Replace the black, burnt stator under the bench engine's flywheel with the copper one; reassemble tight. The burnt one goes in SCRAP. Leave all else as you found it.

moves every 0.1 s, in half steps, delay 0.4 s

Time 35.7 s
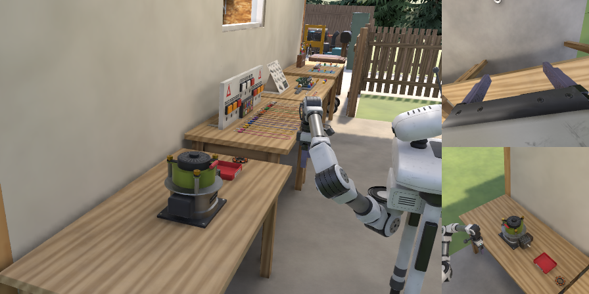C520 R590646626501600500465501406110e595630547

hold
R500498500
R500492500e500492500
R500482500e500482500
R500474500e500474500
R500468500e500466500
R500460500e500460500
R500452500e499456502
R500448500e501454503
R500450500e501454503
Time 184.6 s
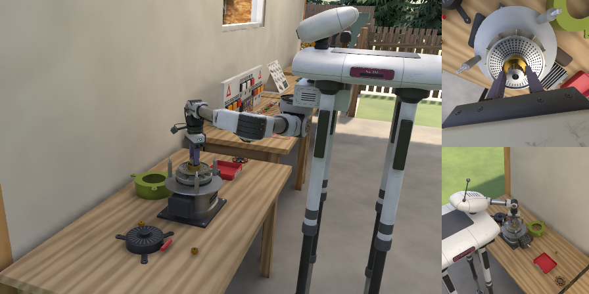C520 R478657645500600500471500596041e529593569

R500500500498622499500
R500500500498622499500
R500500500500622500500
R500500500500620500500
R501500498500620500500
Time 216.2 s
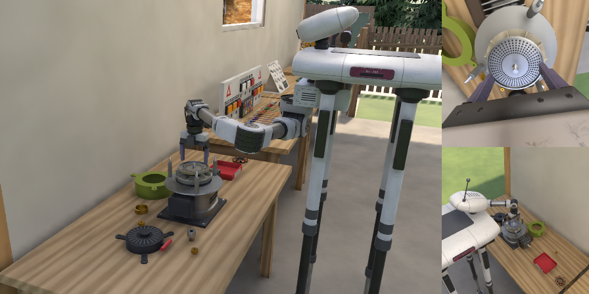C520 R478657645500600500594500465094e528603568

R500506500
hold
hold
hold
R500500500
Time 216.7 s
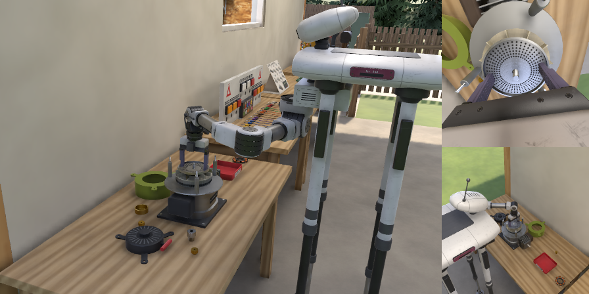C520 R478664645500600500594500465096e528606568

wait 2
R500486500
R500470500
R500454500
R499446504
R494444525
R489450553
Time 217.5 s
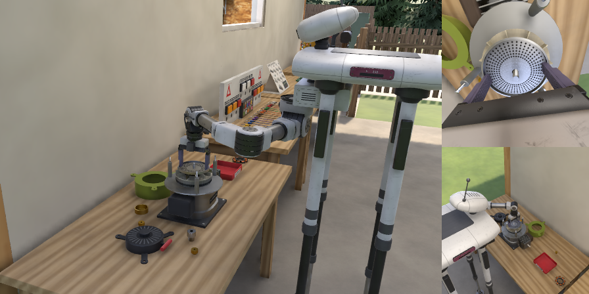C520 R478663645500600500594500465106e528606568

R480468588
R473486615
R470500627
R469510629
R470518627e428508605
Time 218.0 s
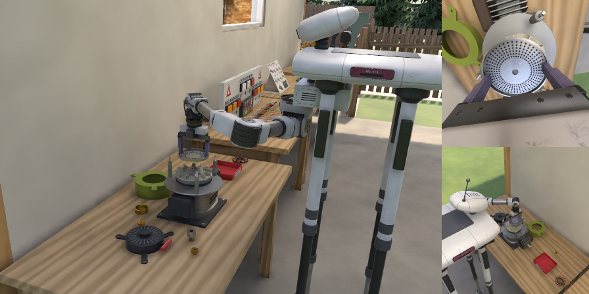C520 R477650651500600500594500465106e524599572

R470526625e435518609
R471534623502500501500
R471540623
R472550619
R471560615
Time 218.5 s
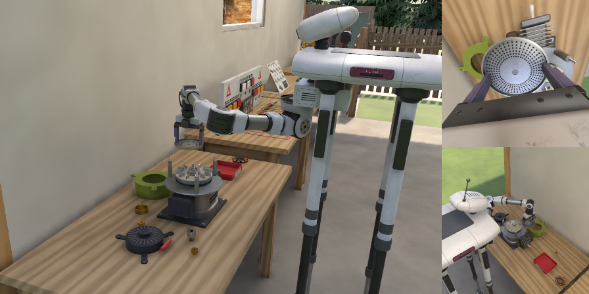C520 R470651683500600500594500465106e502596598

R472572607502500501500
R476584595
R480602574
R485616552
R489622528
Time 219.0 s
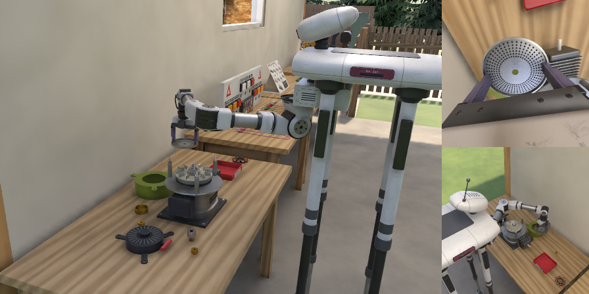C520 R463662715500600500594500465106e491602628

R495620509
R496612499
R499600497
R499574497500498500500
R499548497
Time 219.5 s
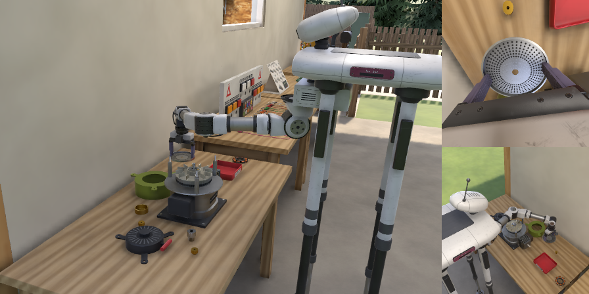C520 R459689732500600500594499465106e490616648

R500526500
R500514500
hold
hold
R502508501502500501490
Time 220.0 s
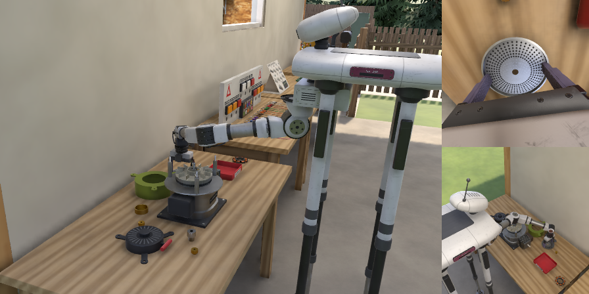C520 R459712732500600500594500465106e492628651

hold
hold
hold
hold
hold
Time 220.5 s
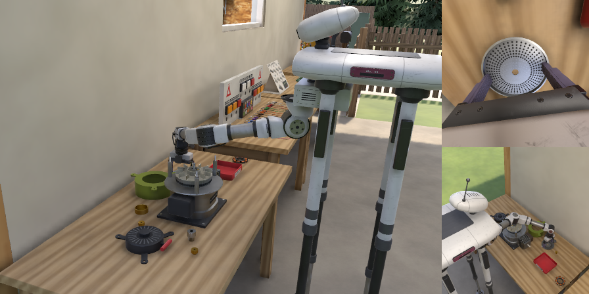C520 R459713732500600500594500465106e492628651

R498498499
R500478500
R500442500
R500404500
R501384498e491446482
R503378499e493444483
R504380480e494444473
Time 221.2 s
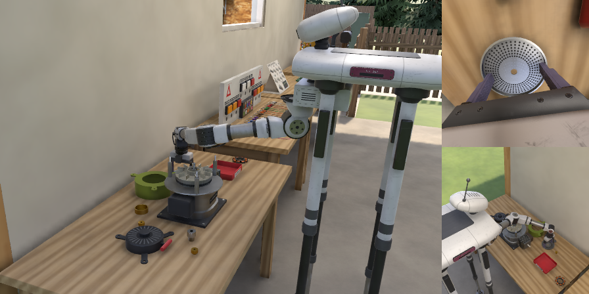C520 R459712732500600500594500465096e492628650

R512384449498502499500
R520398418498500499476
R526420395
R527434383
R530442375
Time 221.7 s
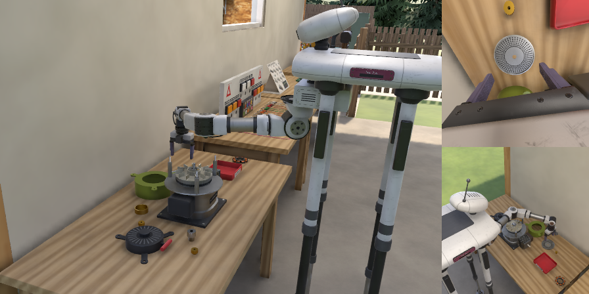C520 R459683731500600500594500465096e490614645

R531450371
R530458369
R530466367
R531472365498502499500
R534480364
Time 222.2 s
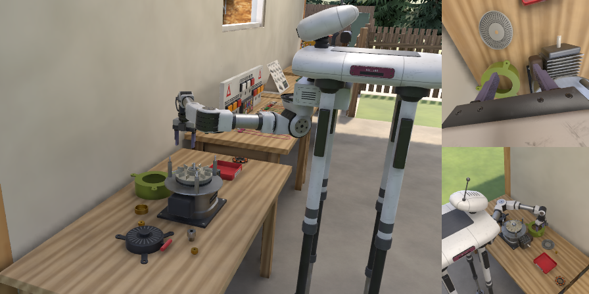C520 R465661704500600500594500466072e493602617

R534490364
R531508371
R526530388
R517544421
R508544463
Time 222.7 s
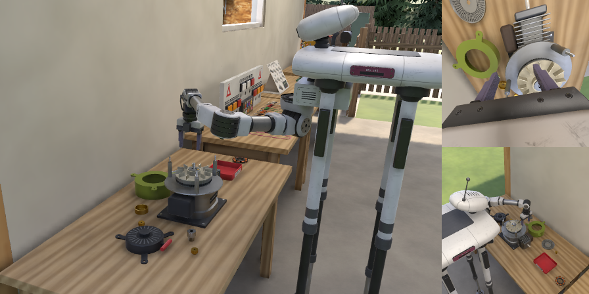C520 R473651669499600500594501465072e510597586

R501532492
R500518500
hold
R500500500
hold
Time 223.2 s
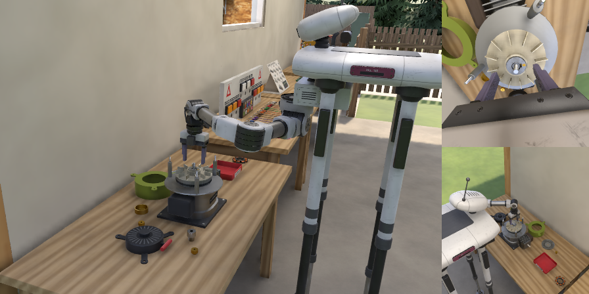C520 R478658645500600501594501465072e528602568

hold
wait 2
R500512500
R502522501
R502532501
R500532500
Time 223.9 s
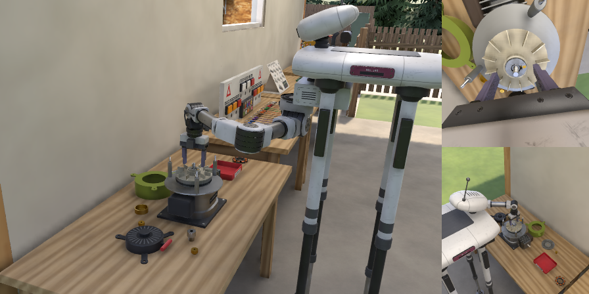C520 R478660645500600500594500465072e528603568

R500528500
R498518499
R500510500
hold
R500500500
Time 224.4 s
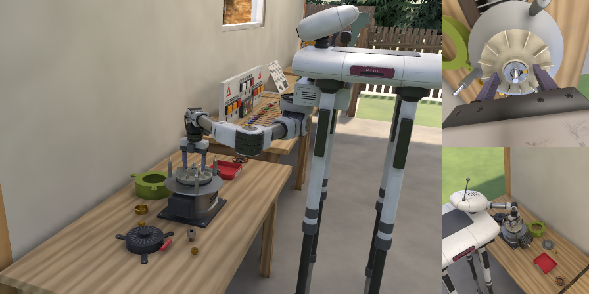C520 R478666645500600500594500465072e528606568

R500498500500500500473
R500500500
hold
hold
hold
hold
